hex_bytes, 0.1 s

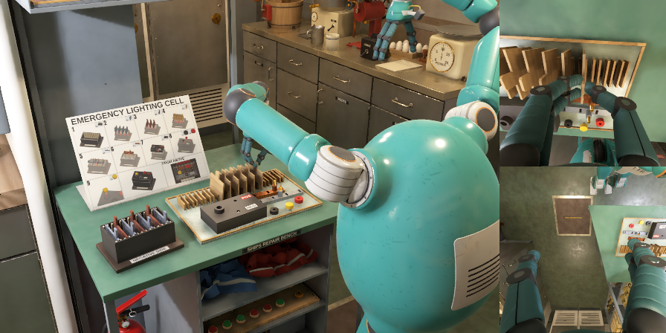R 434 386 1538, 0 100 0, -84 0 -55, 126, tips 0 -75 146, 12 74 147, -12 74 147. L 10 746 1534, -3 100 -3, 87 4 49, 1, tips 0 10 145, 12 -8 146, -12 -8 146. Base. Camera 843, -1 45 89, 100 1 0

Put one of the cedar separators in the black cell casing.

8008008008008008000008008008008008008008008008008007FE7DC800800800FFF800800800800800800800800800800800800
